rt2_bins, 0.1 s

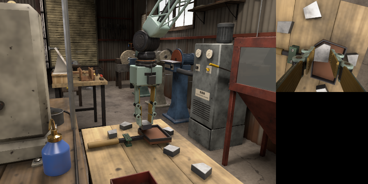R 838 413 84, 0 0 -100, 9 -100 0, 43. Base. Camera 52 735 413, 91 -34 -23, -34 -94 1

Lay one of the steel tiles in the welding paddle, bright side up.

0 128 128 126 128 128 128 209 128 128 128
